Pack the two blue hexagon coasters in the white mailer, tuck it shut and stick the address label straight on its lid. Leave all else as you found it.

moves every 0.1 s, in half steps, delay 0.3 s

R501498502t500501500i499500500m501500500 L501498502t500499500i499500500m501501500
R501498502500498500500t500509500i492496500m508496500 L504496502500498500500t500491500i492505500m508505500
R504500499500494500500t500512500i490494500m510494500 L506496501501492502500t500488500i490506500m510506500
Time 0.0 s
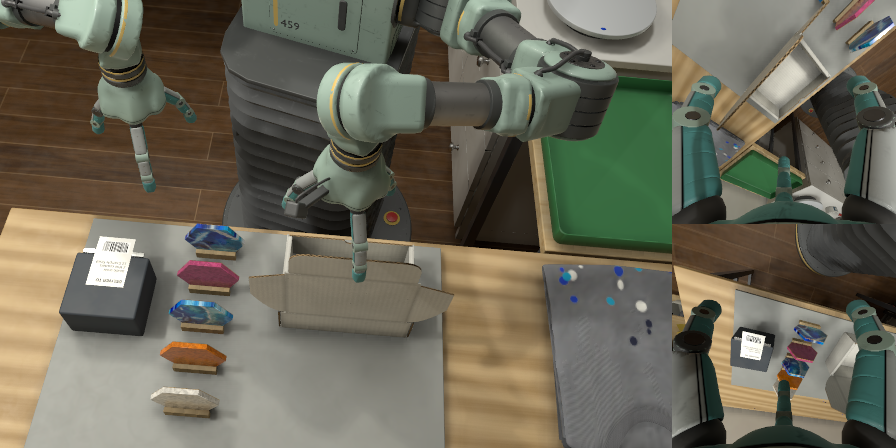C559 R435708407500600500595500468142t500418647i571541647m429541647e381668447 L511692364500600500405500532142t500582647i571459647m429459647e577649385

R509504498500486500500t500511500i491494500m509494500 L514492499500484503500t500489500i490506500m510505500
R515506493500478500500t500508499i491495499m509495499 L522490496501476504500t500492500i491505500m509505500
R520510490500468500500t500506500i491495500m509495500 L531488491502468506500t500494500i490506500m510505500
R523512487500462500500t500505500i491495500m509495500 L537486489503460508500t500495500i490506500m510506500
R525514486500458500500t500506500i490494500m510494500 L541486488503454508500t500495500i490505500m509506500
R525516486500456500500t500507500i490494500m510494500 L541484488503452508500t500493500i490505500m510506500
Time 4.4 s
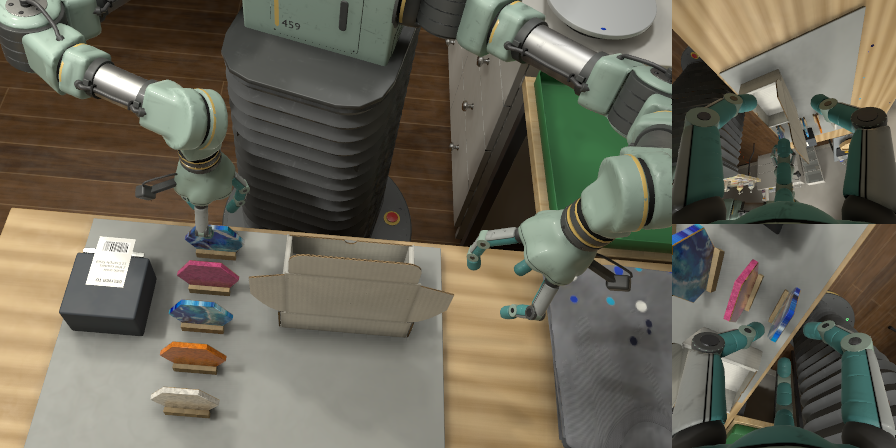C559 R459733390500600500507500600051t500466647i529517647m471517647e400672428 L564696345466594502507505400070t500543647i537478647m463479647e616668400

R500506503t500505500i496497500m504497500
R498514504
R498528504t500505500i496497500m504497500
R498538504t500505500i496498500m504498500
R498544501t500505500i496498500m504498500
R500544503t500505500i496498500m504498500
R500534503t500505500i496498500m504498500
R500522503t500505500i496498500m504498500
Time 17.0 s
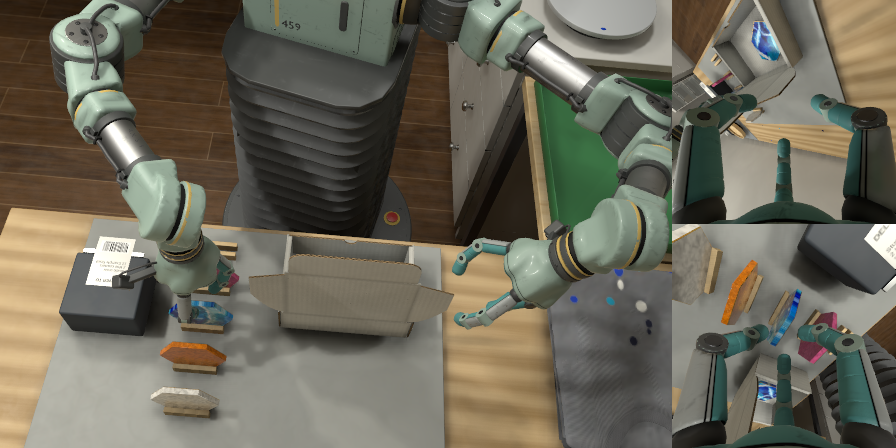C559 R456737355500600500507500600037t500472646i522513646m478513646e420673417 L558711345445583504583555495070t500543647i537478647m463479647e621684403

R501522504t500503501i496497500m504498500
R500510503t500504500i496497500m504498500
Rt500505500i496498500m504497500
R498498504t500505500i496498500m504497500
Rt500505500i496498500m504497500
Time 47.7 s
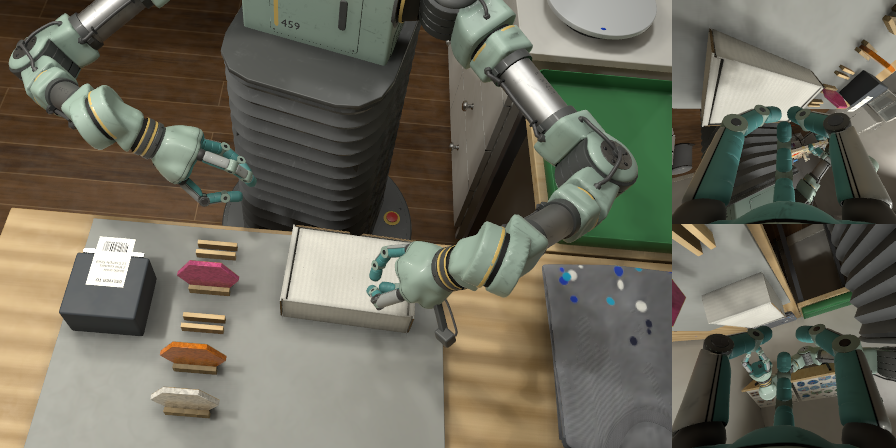C559 R468727403586550488547432557032t500476647i521512646m480512647e379723463 L527727357450583525441488420010t500513646i510494646m489494646e605695391

R426514500521534471500
R426518497521534471500
R427522494521534471500
R428522493521534471500
R428522493522534473500
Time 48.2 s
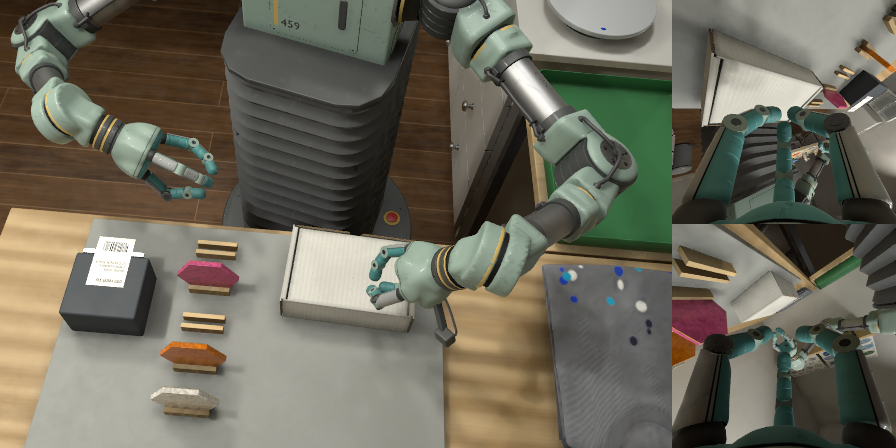C559 R452729403590535472543416534032t500476647i521512646m480512647e375727482 L526727357450583525441488420010t500513646i510494646m489494646e605695391

R430522491520534474500
R430522491520534474500 L500498503498500501500
R430522491519534472500
R430522491521536471500
R430522491521536471500
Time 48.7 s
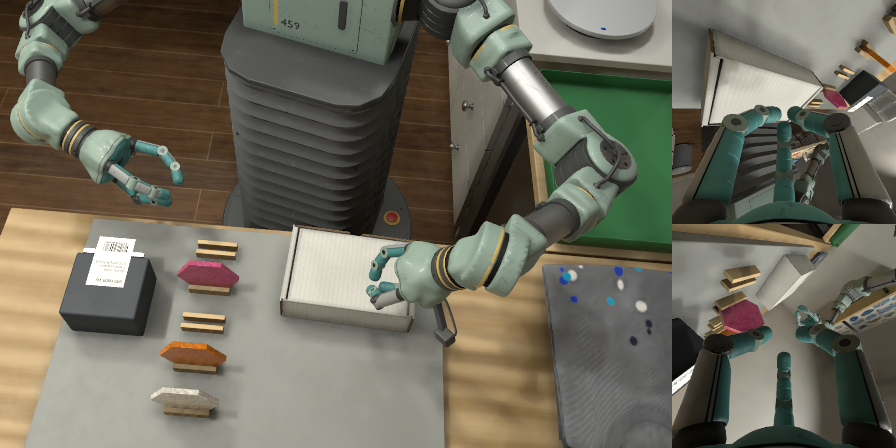C559 R437733400586523455530405511032t500476647i521512646m480512647e374730496 L526727357450583524441488420010t500513646i510494646m489494646e605696391

R433522492521534471500
R434522491520532474500e512518531
R445524488517528476500
R458524482515524480500
R476524479509518485500
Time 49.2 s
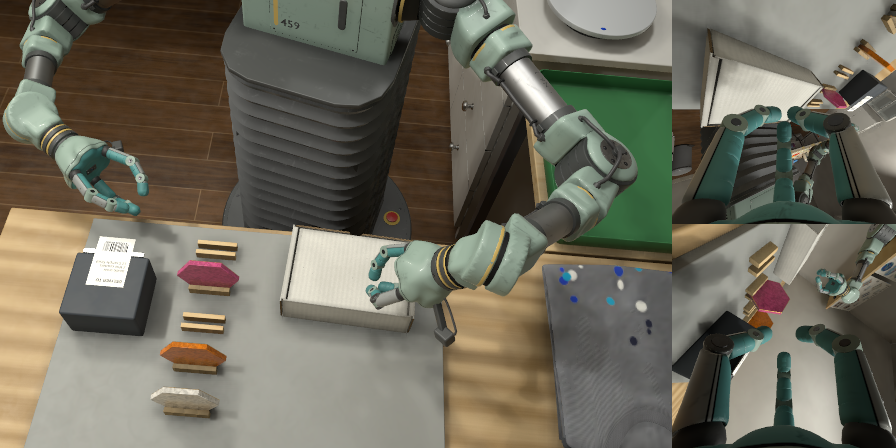C559 R422738397577514437511401491032t500476647i521512646m480512647e376733505 L526727357449583524441487420010t500513646i510494646m489494646e605696391

R490522477507512492500
R500518480
R503512485502502499500
R504504492
hold
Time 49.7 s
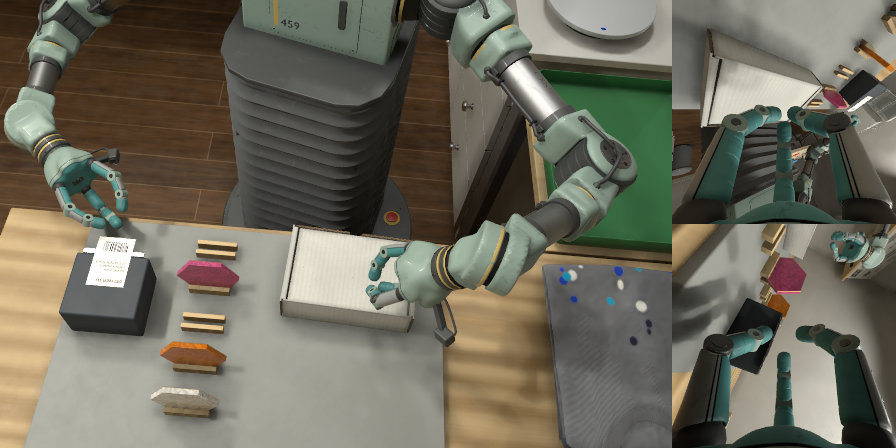C559 R416744393569512429499401483032t500476647i521512646m480512647e378737505 L526728357449583524441487420010t500513646i510494646m489494646e605696391

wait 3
R501498502
L504498502
R503498500
hold
hold
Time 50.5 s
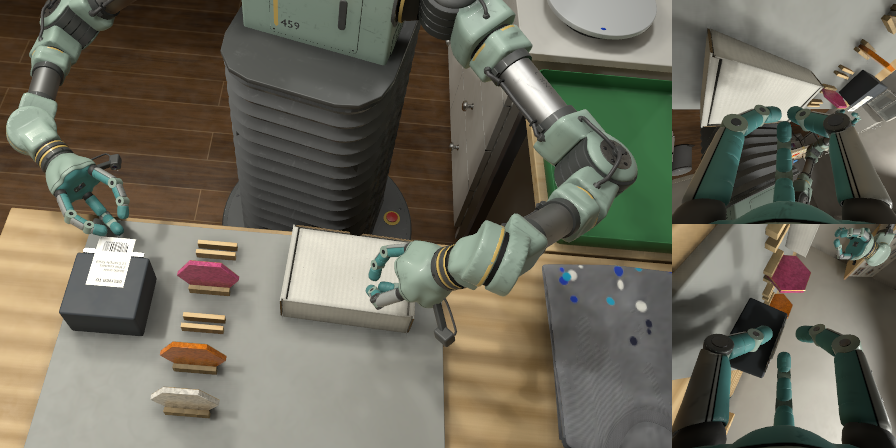C559 R417744391569512429499402483032t500476647i521512646m480512647e379737504 L526728357449583524441487420010t500513646i510494646m489494646e605696391

L501498502
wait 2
R502498496t500505500i496498500m505497500
R505498486
R507498474t500505500i496498500
R510498464t500505500i496497500m505497500
R510498464t500505500i496497500m505497500
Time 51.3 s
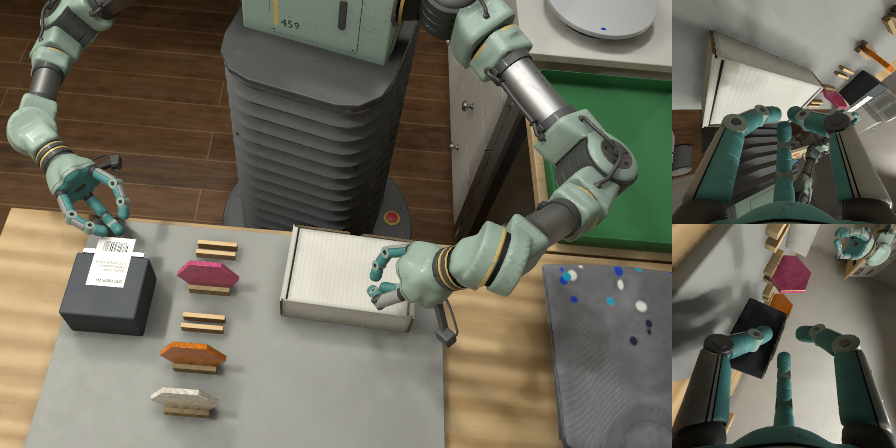C559 R417745391569511429499401483028t500478647i519511647m481511647e379738503 L527728357449583524441487420010t500513646i510494646m489494646e605696391

R508498471t500505500i496497500m505497500
R505498483t500505500i496498500m505497500
Rt500505500i496498500m505497500
R502498499t500505500i495498500m505497500
Rt500505500i495497500m505497499
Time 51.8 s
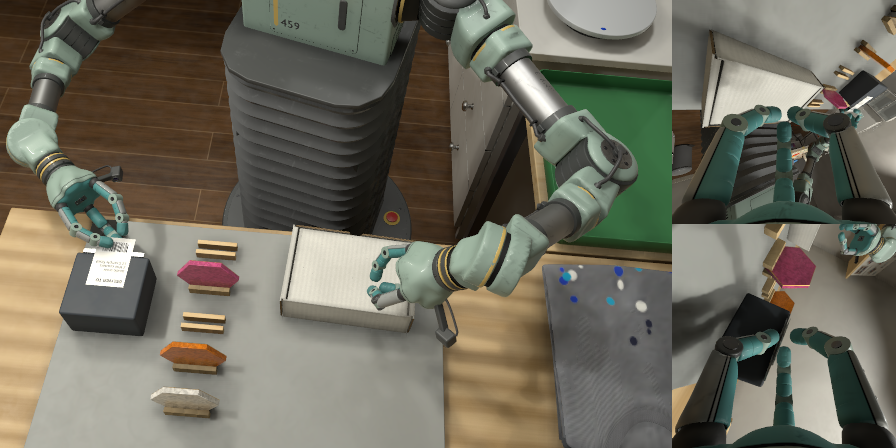C559 R418745384569511429499401483012t500486647i514508647m488507647e380739496 L527728357449583524441487420010t500513646i510494646m489494646e605696391

Rt500505500i495497500m505496499
Rt500505500i495497500
Rt500504498i496497497m505495496
Rt500507495i491494493m511491492
Rt500511492i487492490m515489489
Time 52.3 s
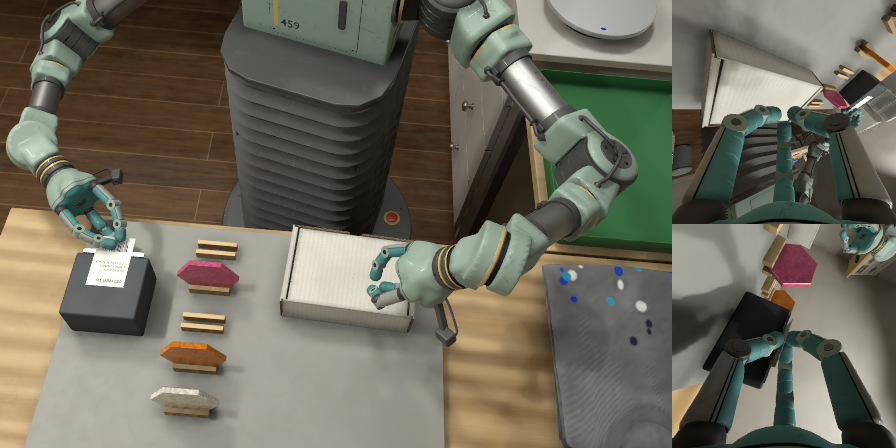C559 R418745384569511429499401483003t500492648i508505648m493506648e380739496 L527728357449583524441487420010t500513646i510494646m489494646e605696391

Rt500512493
Rm513490491
hold
hold
Re493492498
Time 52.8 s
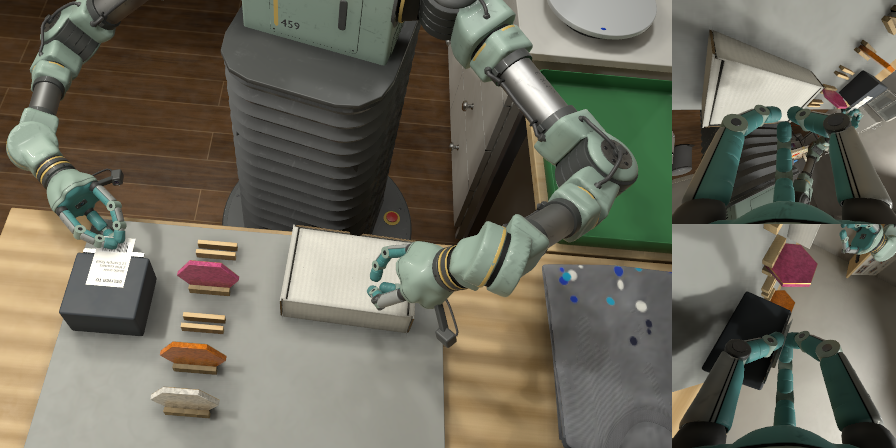C559 R419745383569511429499401483000t500492646i506504646m495505647e380739496 L527728357449583524441487420010t500513646i510494646m489494646e605696391

Re480474498
Re469456496
Re465446494
Re467446490
Re471448489
Re473450488
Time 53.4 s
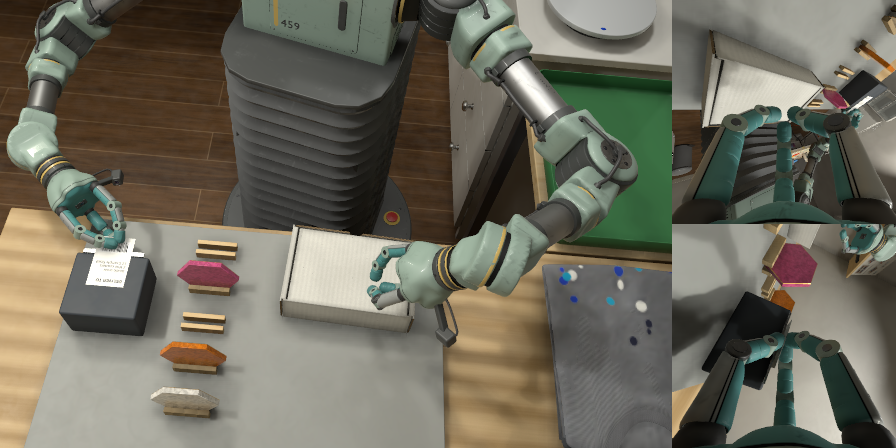C559 R419745383569511429499401483000t500493646i506504646m495505647e376733496 L527728357449583524441487420010t500513646i510494646m489494646e605696391

Re476450486
Re478452484
Rm512489491e482456484
Re484458482
Re485458481
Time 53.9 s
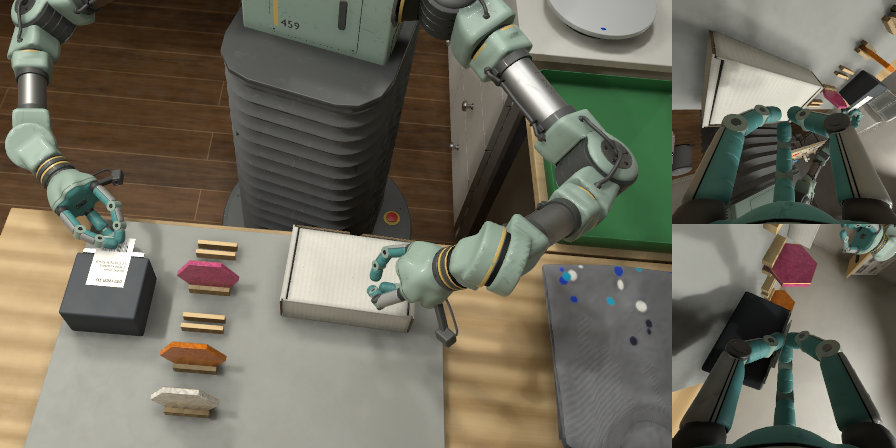C559 R419745383569511429499401483000t500493646i506504646m495505647e370723494 L527728357449583524441487420010t500513646i510494646m489494646e605696391

Re487460480
Re488460481
Re490464480
R500494503
R500488503
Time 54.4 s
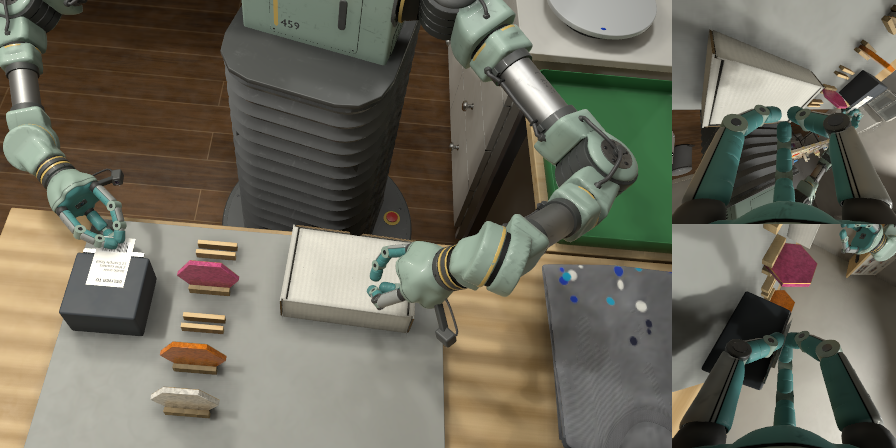C559 R419745383569511429499401483000t500493646i506504646m495505647e367714491 L527728357449583524441487420010t500513646i510494646m489494646e605696391

R500480503
R499472506
R499466508m514491491
R500460513500502500500
R502452516
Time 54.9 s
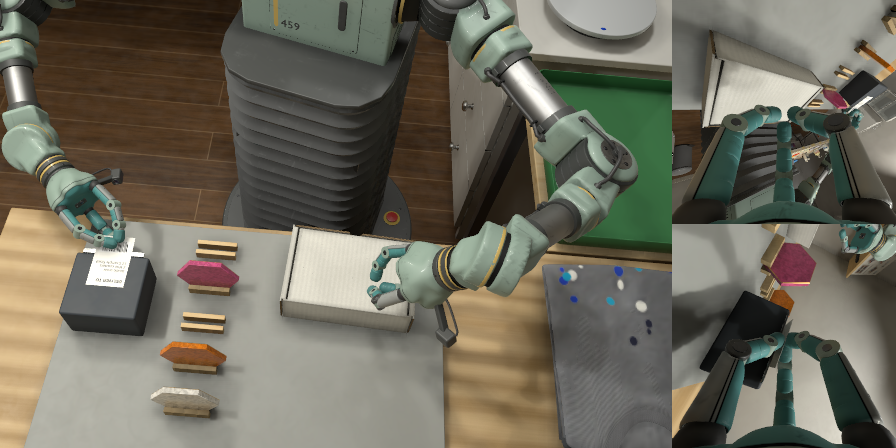C559 R419743383569512429499401483000t500493646i506504646m495504646e366709490 L527728357449583524441487420010t500513646i510494646m489494646e605696391

R506448518
R517446515
R533448510503500500500
R557456501
R582464494506500501500
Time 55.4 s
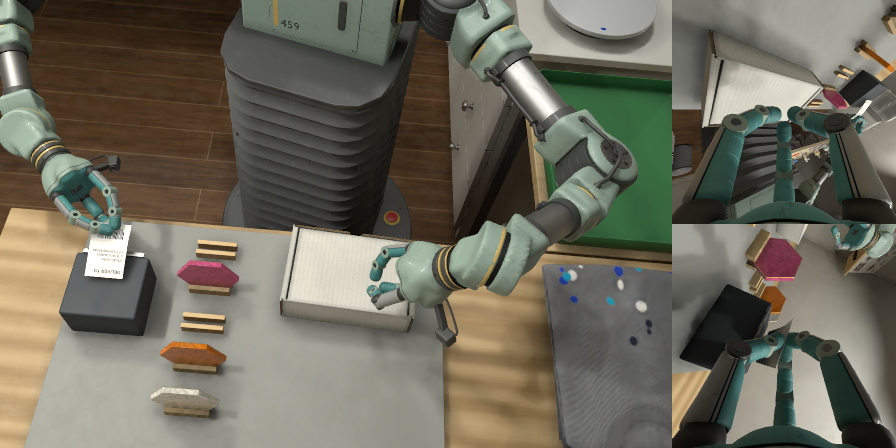C559 R419735386569512428499402483000t500493646i506504646m495505647e364704494 L527728357449583524441487420010t500513646i510494646m489494646e605696391

R605478489507500499500
R620486485509502498500
R627494484510502500500
R631496486510502500500
R633496488510502500500
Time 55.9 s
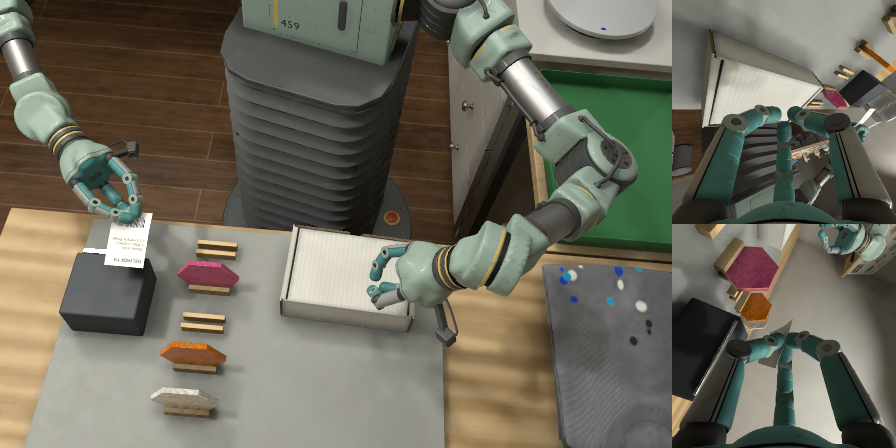C559 R433727385568514428499402479000t500493646i506504646m495505647e364702488 L527728357449583524441487420010t500513646i510494646m489494646e605696391

R632498490510502500500
R633498495510502500500
R633500498510502500500
R632502500510502500500
R631504499509502498500
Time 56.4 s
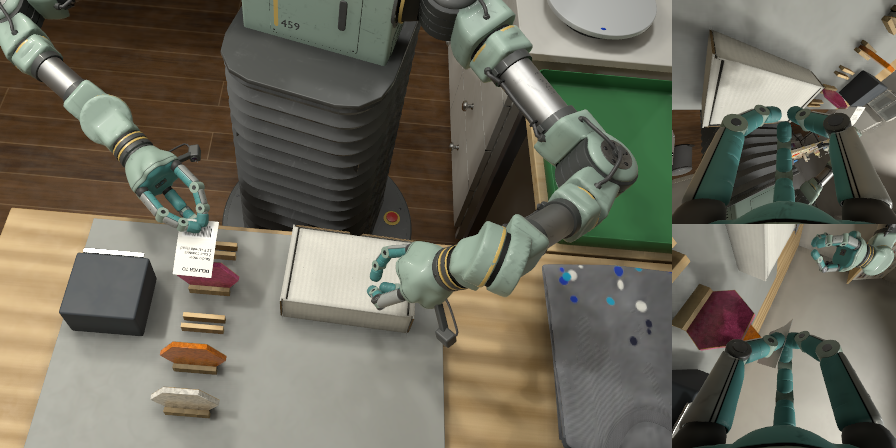C559 R461727381567519429498404472000t500493646i506504646m495505647e370706468 L527728357449583524441487420010t500513646i510494646m489494646e605696391

R631506499509502498500
R630508497509502498500e596540399
R630512497510502500500e604534403
R626516495510502500500e609534412
R614516497510502500500e604534429
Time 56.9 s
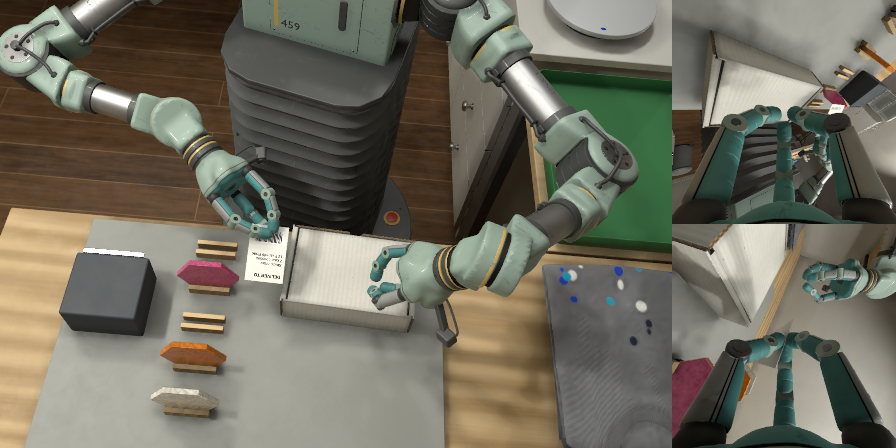C559 R488729381567523429496406466000t500493646i506504646m495505647e386715447 L527728357449583524441487420010t500513646i510494646m489494646e605696391

R597514498509502498500e594530444
R573508499e570520460
R550506499
R526502500
hold
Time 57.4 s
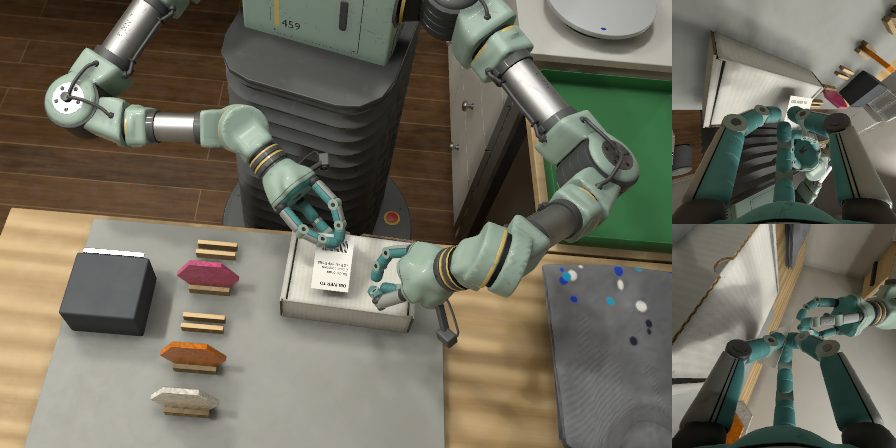C559 R513732379566528430495409459000t500493646i506504646m495505647e407721432 L527728357449583524441487420010t500513646i510494646m489494646e605696391

R500496503500500500500
hold
R500496503
hold
hold
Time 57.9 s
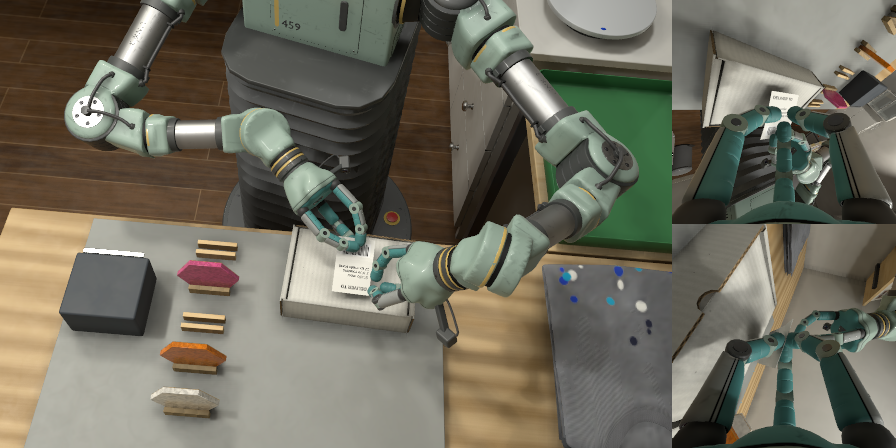C559 R518733379566528430495409458000t500493646i506504646m495505647e410722430 L527728357449583524441487420010t500513646i510494646m489494646e605696391

hold
L498496504
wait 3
R498500504504500499500 L492502506
R497504502510500500500 L485506510
R497512502517500499500 L471516518
R497518500523498497500 L463524524
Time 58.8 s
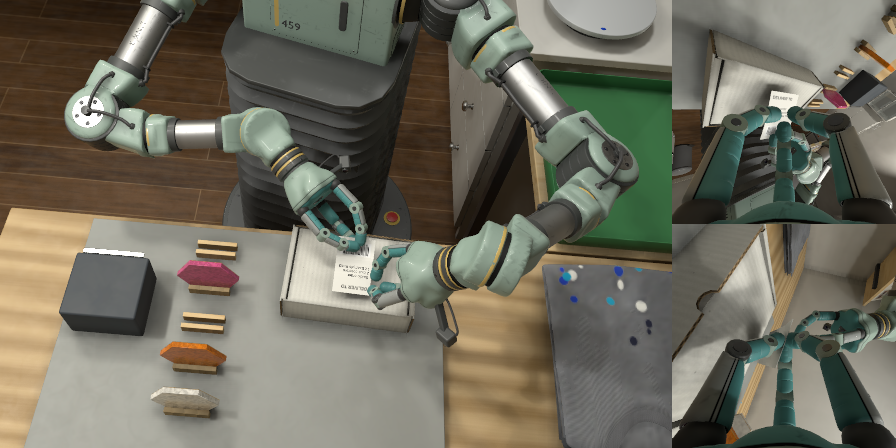C559 R518733379566529430495409458000t500493646i506504646m495505647e410722430 L527728357449583524441487420010t500513646i510494646m489494646e605696391

R497524500530498497500 L454532529
R497524500533498494500 L452534530
R498520501532498495500 L457536529500502500500
R498518501525498496500 L467534523
R498510501516498498500 L478532517
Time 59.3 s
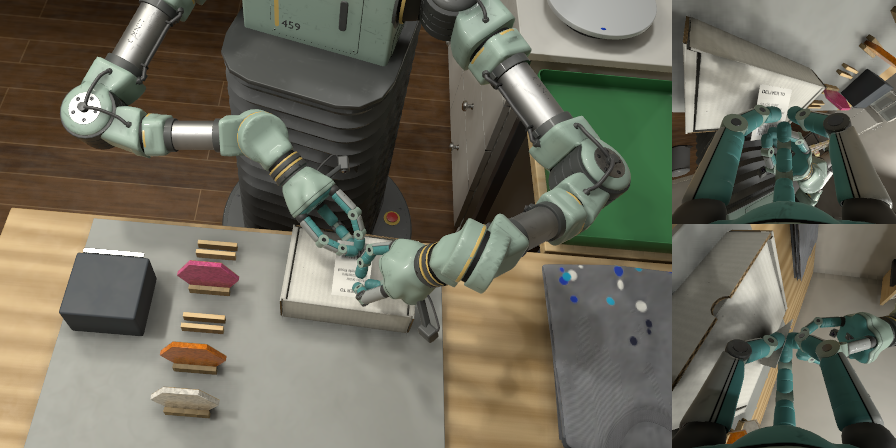C559 R517737379567539437494418443000t500493646i506504646m495505647e409718429 L519733362450583524441487420010t500513646i510494646m489494646e603700390

L489530511
R498500504504500499500 L496530508
L499528506
L499528506
L498524504
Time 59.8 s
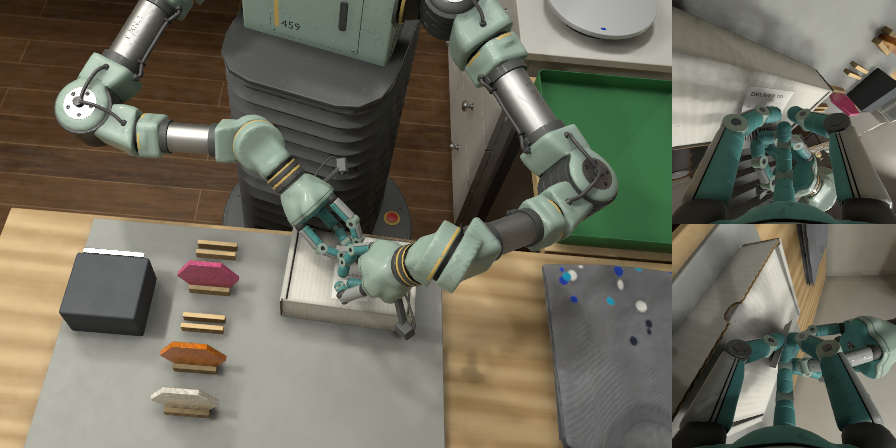C559 R517740379569545443493426434000t500493646i506504646m495505647e409715428 L515741365450583525440487421010t500513646i510494646m489494646e601705390

L498520504i502499501
L498518504
Li508497504
Lt500500501i510496505
Li512496506
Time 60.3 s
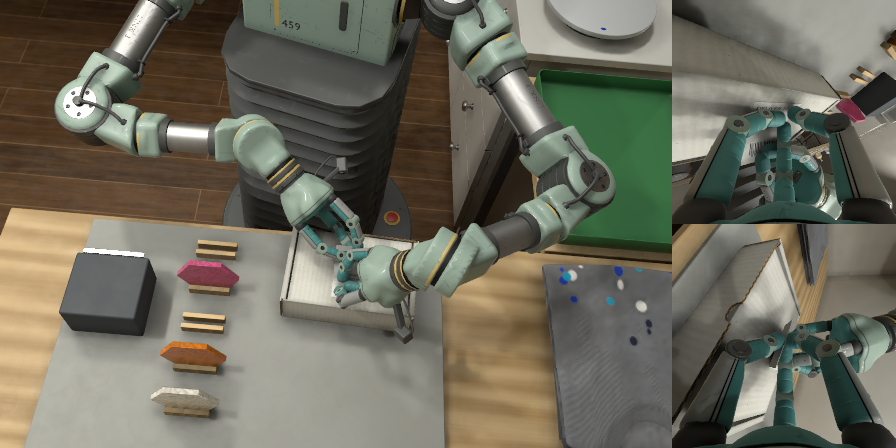C559 R517740379569545443492426433000t500493646i506504646m495505647e409715428 L515745365449583524440487421005t500513646i504496643m489494646e601707391

Li514495506
Li515495507
Li517495507
Rt500506497i494496496m507495495 Li518494508
Rt500499500i499500500m501500500 Lt500501501i520494508
R500496500t500498500i501501500m499501500 Li521493508
Rt500497500i502501500m498501500 Li523493509
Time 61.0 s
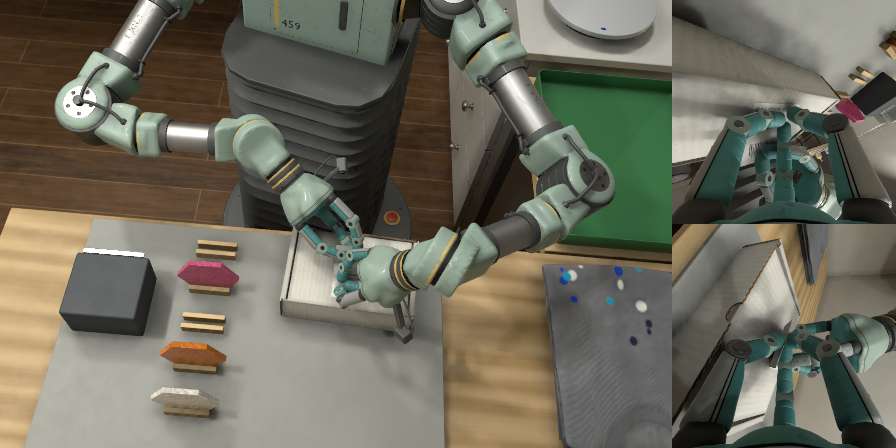C559 R517740379569545443492426433000t500493646i507504646m495505647e409715428 L515744365449583524440486421005t500512646i504496643m489494646e601707391

Rt500497500i503502500m497502500 Li524492509
Rt500492500i507504500m492504500 Lt500502501i526492509
R500498503t500488500i508505500m490504500 Li527491509
Rt500488500 Li528490509
Rt500491500i504502501m493504501 Li530490510
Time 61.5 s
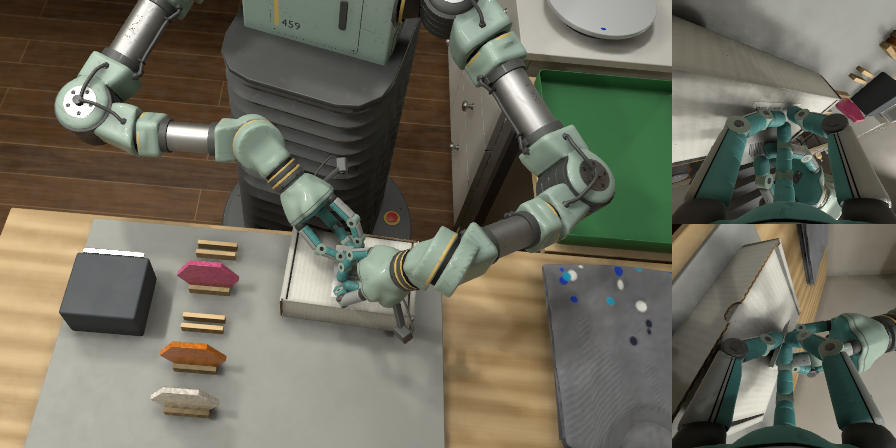C559 R517740379569545443492426433008t500488646i510506646m491507647e409715428 L515744365449583524440486421005t500513647i505496643m489494646e601707391

Rm494504501 Li531490510
R499494506m494504501 L499514506i533489510
R499494506t500499500m495505501 Lt500500499i534489510m498497502
R501492504m495505501 Li535489509
R501490504t500501500 Lt500499499i537488509m498496501
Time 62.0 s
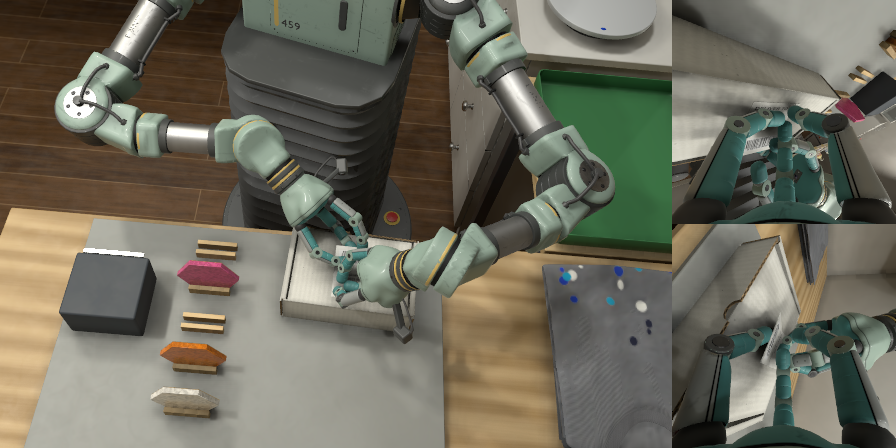C559 R517740378568545442492426433025t500476646i517510647m483508646e409715428 L515744365449583524440487421006t500514648i505495644m490496646e601707391

R501490504m497505502 Li538488509m498496501
R501492507t500502500 Li538488509m498495501
R501492512m499506502 Li539488509m497495502
R501494517e497492500 Li540487509
R501494524t500501500m500507502e496494501 Li541487509m497495502
R503494530e497498502 Li542487508
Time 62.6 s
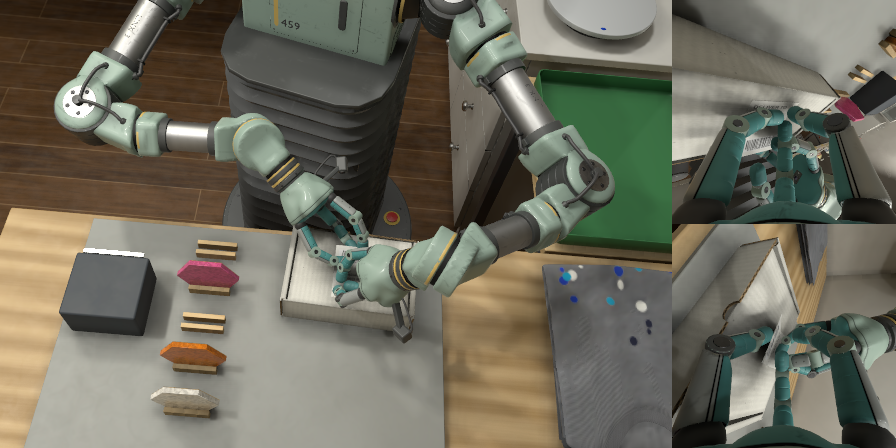C559 R517740379568545442492426433026t500478647i517510647m480508646e409715428 L515744365449582524440487421006t500513646i507495645m490495646e601706391

R504492535m501506502e497504502 Lm498496501e494516502
R504492538m501504501e498506504 Li544488508
R501494530t500500499m502498499e495504504 Lm500501499
R500496523m502495499e498504504 Li543488508m501503499
R497498510m501495499 Lm502503499
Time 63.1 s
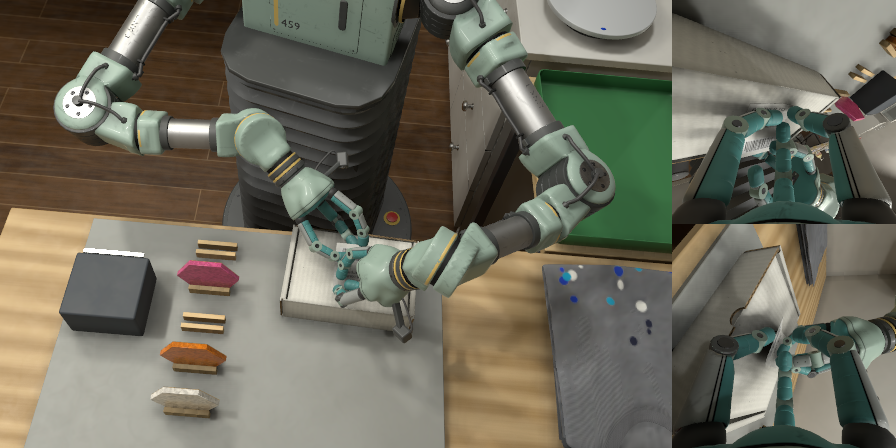C559 R518739382568545442492425434027t500480647i517510647m481515648e409715428 L515744365449583524440487421011t500513646i508493645m487490648e601707391

hold
R500500500t500500501m500499499 Li542486508
hold
hold
hold
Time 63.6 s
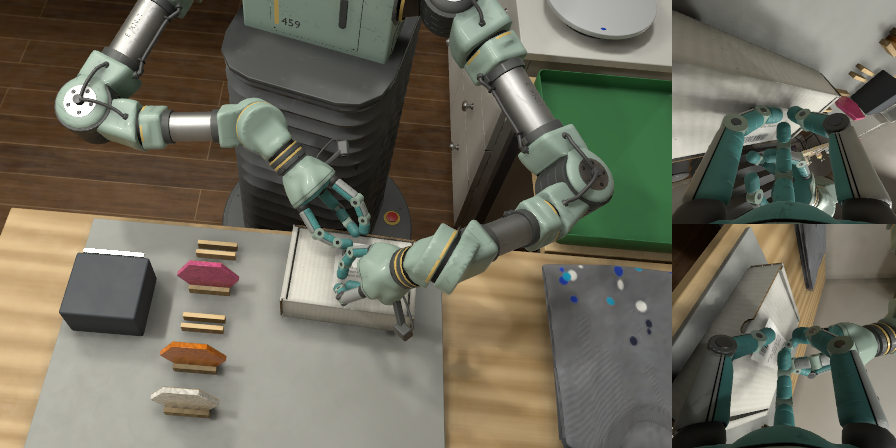C559 R518739386569545443492426433024t500480646i517510647m482510647e408716429 L515743365449583524440487421009t500513646i509495645m489493647e601707391

hold
hold
R499500498 Li543485507
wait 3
R492496503 L501516502
R484492505 L501508502
R469484509498498501500 L501496504
R457478511497496502500 L503486510i541485507
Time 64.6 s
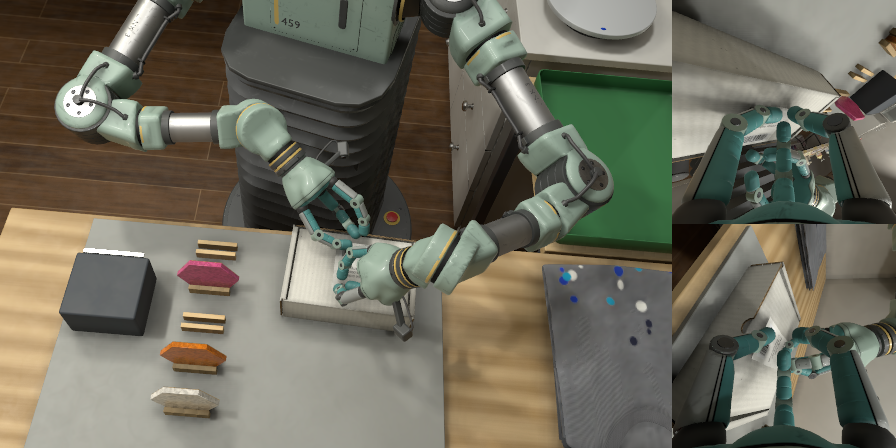C559 R518739386569545443492426433024t500480647i517510647m483510646e408716429 L515743365449583524440486421009t500513646i510495645m489493647e601707391

R450474511492490506500 L506486518i538486506
R445474508487484510500 L509496524502498499500i532487505
R444476506480476513500 L509516524i526489504
R442478500475470517500 L508532519i521489503
R440480498474466518500 L504540515i517488504
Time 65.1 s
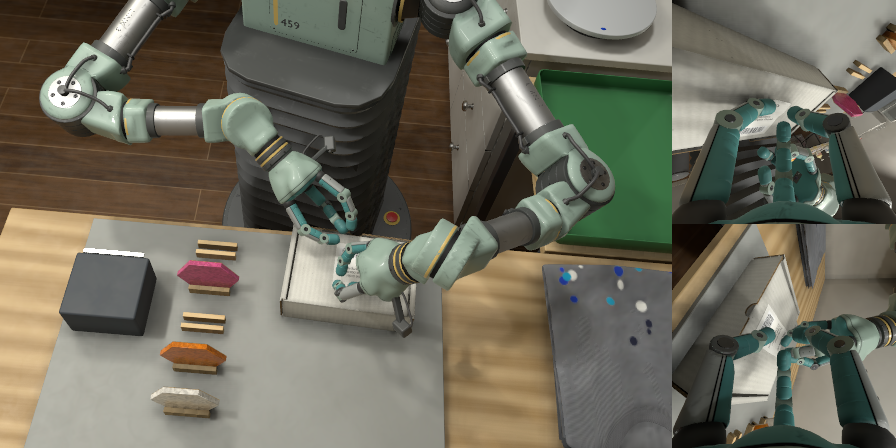C559 R510736387569545444496424435024t500480647i517510647m483510646e399710432 L515740367449583524440486421019t500513646i525493650m489493647e602705391

R441480496472464519500 L500542510i515485505
R441480496472464519500 L497538510i515482506
R439480494472464519500 Li516480507
R439480494472466519500 L490528510i517479508
R439480494472466519500 L490522510i519478509
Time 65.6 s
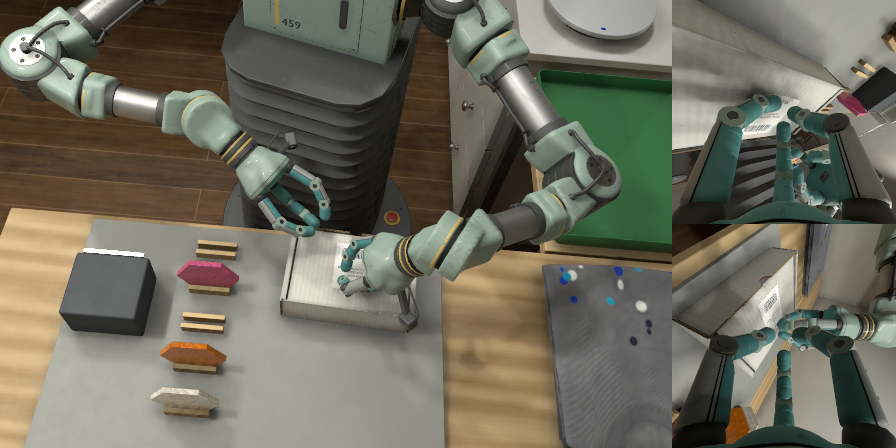C559 R499731388576544452519415451024t500480647i517510647m483510646e388692438 L517742368449583522441485420015t500513646i520502646m489493647e604706393

R441480496472466519500 L493510511i521478509
R442480497472464519500 L495496514i522478509
R445480498474466518500 L497486522i521477509
R449480499475468517500 L502482534i519477507
R460484501481474515500 L505488542i516480505
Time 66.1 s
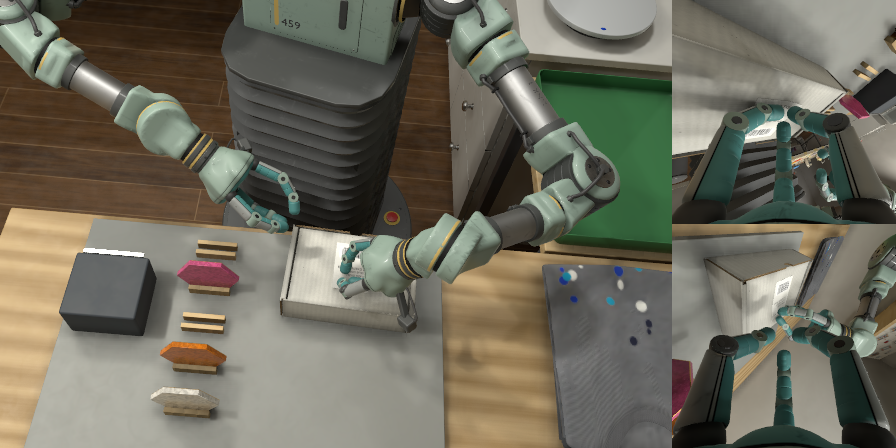C559 R486728387580546462540412477024t500480647i517510647m483510646e386667442 L516743368450583523441486420010t500513646i513498646m489493647e604707393

R471488502486482511500 L506502546i513485503
R484492502492490506500 L504518538i509491501
L503532526i505494501
L501538514i505495501
L499536511i506495502
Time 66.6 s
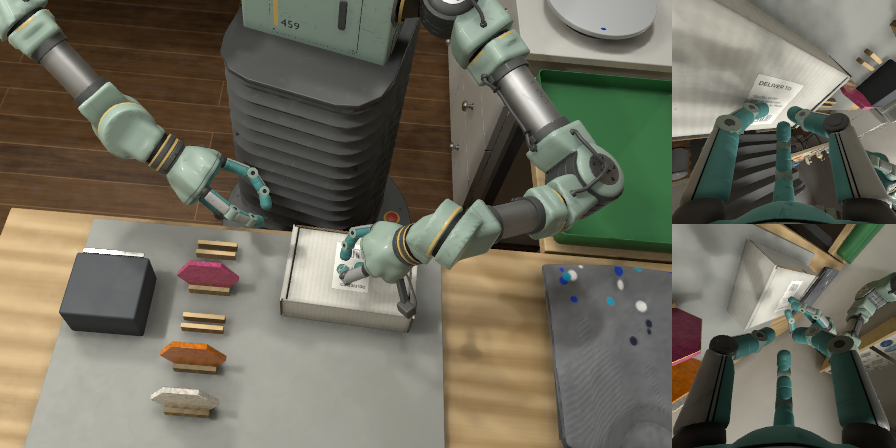C559 R477725386581550471552415499024t500480647i517510647m483510646e389653444 L516740374450583524441487420020t500513646i520482652m489493647e606706395

L496530508i510498504
Li515498505
Li518498507
L497510505i521497508
L498498504i523497508
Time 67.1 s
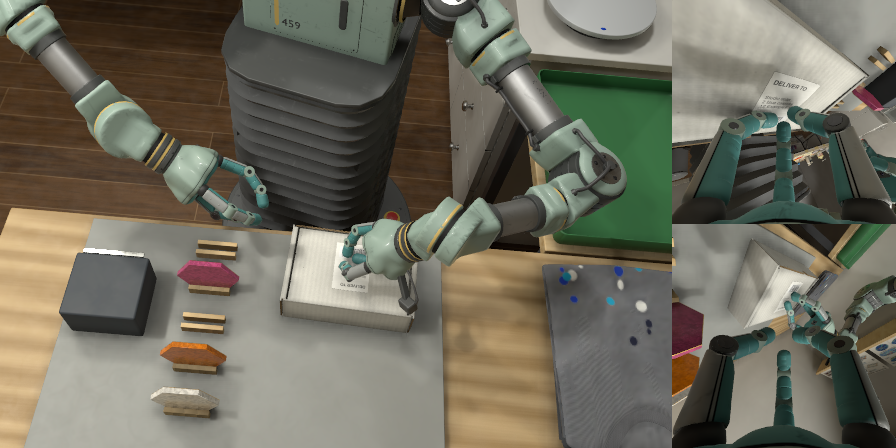C559 R477725386581550471553415501024t500480647i517510647m483510646e389653444 L517744376450583524441487420010t500513646i504488644m489493647e607708396

L498486507i525496509
L501478514i525496508
L504474525i523495507
L507484535i519497505
L506498541i513497503
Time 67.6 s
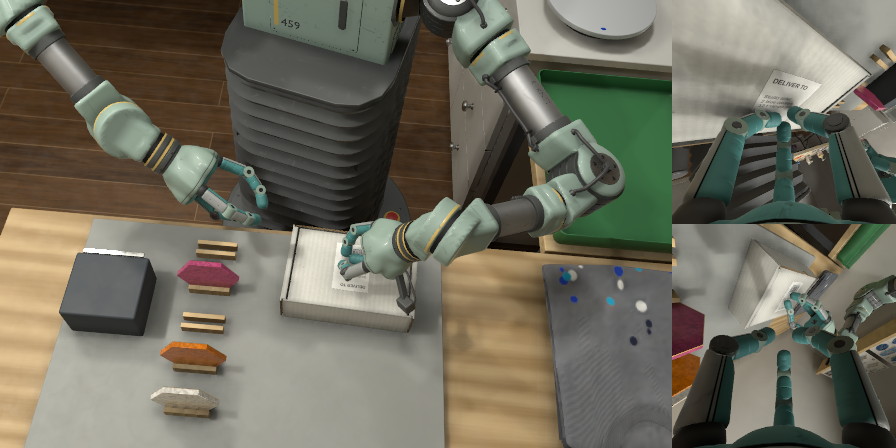C559 R477725386582550471552415500024t500480647i517510647m483510646e389653444 L516743377450583525441488420010t500513646i509490647m489493647e607708395

L504516535i507497502
L501530524i505498501
L501534514i504497501
L499534511i505495502
L496528508i508493504
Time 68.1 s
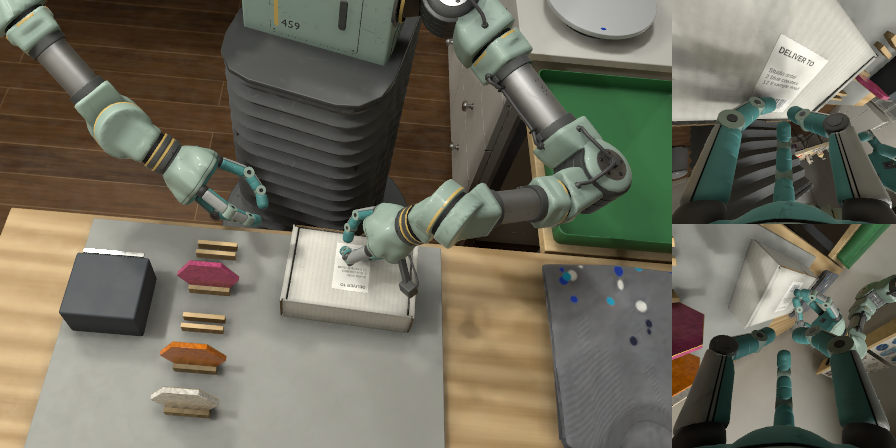C559 R477725386582550471553415500024t500480647i517510647m483510646e389653444 L518742382449583524441487420016t500513646i521496649m489493647e610708398

Li511490506
Li514488508
Li516486509
Li518486509
Li519485510
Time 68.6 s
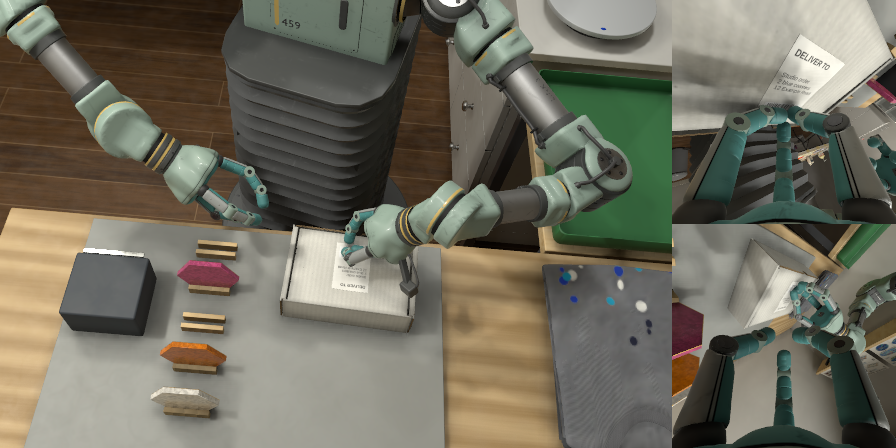C559 R477725386581550471553415500024t500480647i517510647m483510646e389653444 L518745383450583523441487420006t500513646i506499643m489493647e610709398

Li521484510
Li522484510
Li524483510
Li525482510
Li526481511
Li527481511
Li529480511
Li530480510
L499510508i531479510
L498502507i531479510
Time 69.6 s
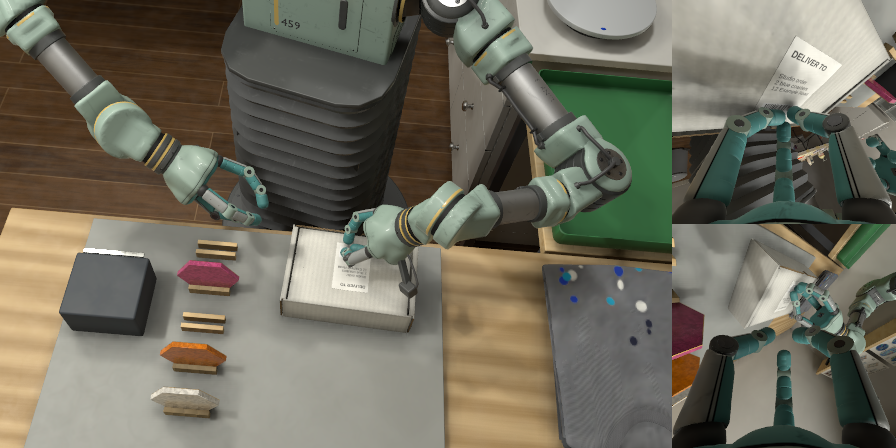C559 R477725386582550471553415500024t500480647i517510647m483510646e389653444 L518745383449583523441486420006t500513646i506496645m489493647e610709398

L495490504i532478509
L495480497i532478508
L492478481
L489480463
L481488446i520490503
L476496437i514495502
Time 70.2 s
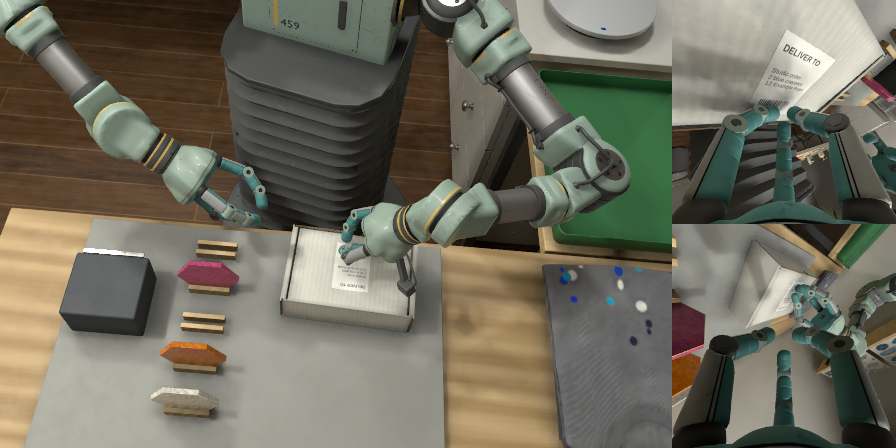C559 R476725386582550471552415500024t500480647i517510647m483510646e389653444 L517742383449583524441487421015t500513646i516487650m489493647e609707397

L477508442i509501501
L481518454i505506501
L488530471i503510500
L492538486i503512500
L496538495i505512501
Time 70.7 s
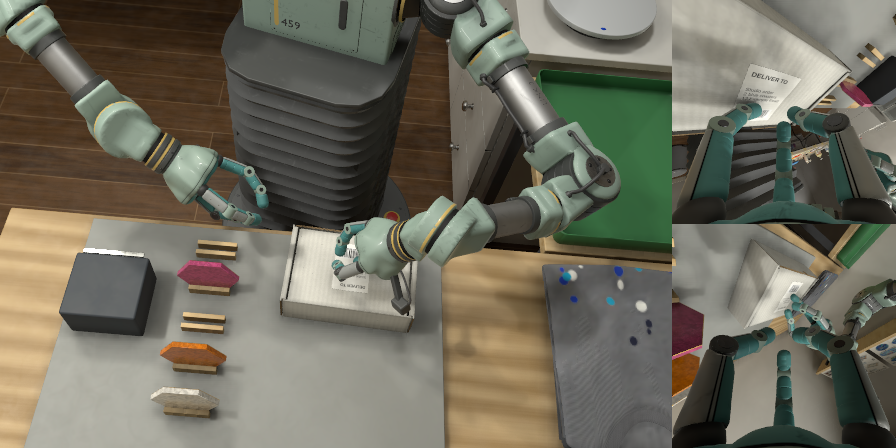C559 R477725386582550471553415500024t500480647i517510647m483510646e389653444 L513740372450583525441488420024t500513646i522475651m489493647e602706391

L497532500i509511502
Li513509504
Li517507506
Li520507507
L493516501i522507507
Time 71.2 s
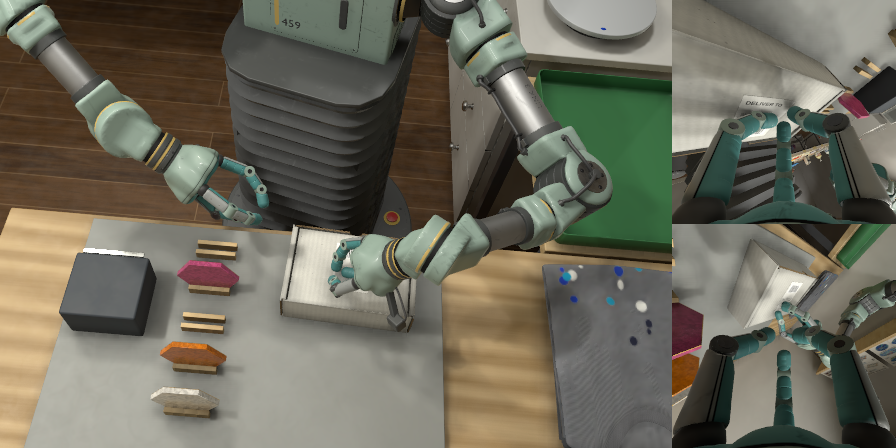C559 R477725386581550471553415501024t500480647i517510647m483510646e389653444 L513744369450583525441488420010t500513646i504488644m489493647e601708391

Li523507507
Li525507507
L493514501i526508507
L492510499t500500501i528508508
L492498499i529508508
L493482498i531508507
L497466500i531505507
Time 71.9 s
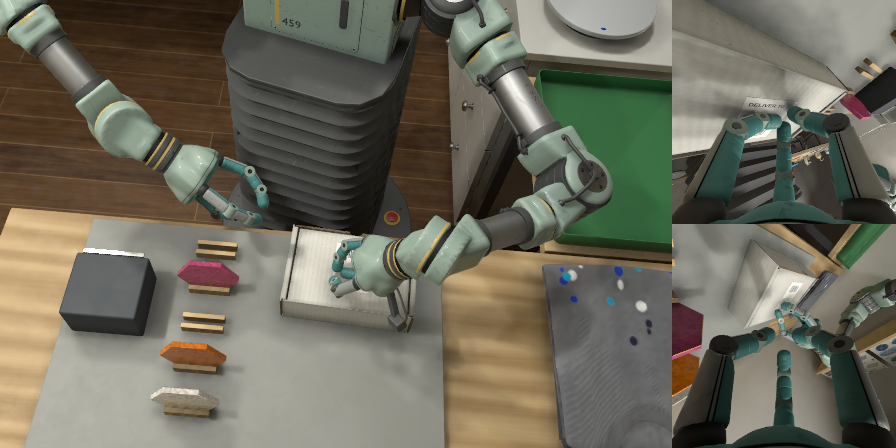C559 R477725386581550471553415500024t500480647i517510647m483510646e389653443 L513744370450583525441488420007t500513647i504493644m489493647e601708391

L498454501t500500499i528502505
L501454502i519497503
L501460504i508496501
L501474504i485494498
Li478494496
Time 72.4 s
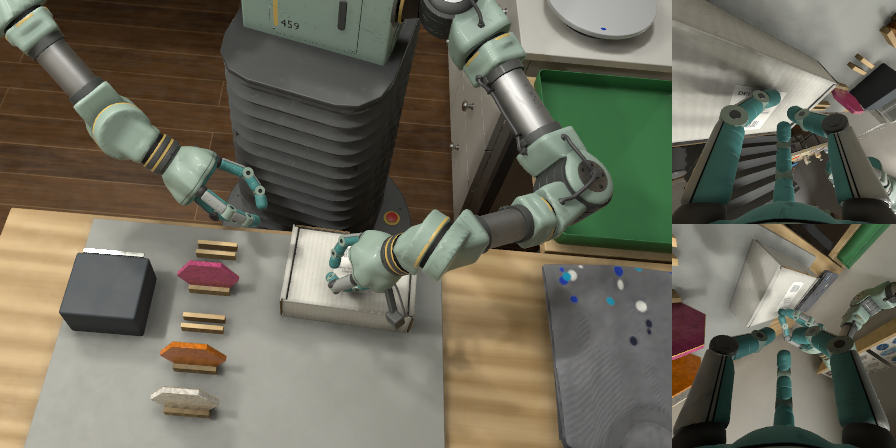C559 R477725386582550471552415500024t500480647i517510647m483510646e389653444 L512738369450583525441488420025t500513647i534502651m489493647e600705390

Li479496496
Li488498497
hold
hold
Rt500492500i507504500m493504500 L508492501t500509500i507495500m492496500
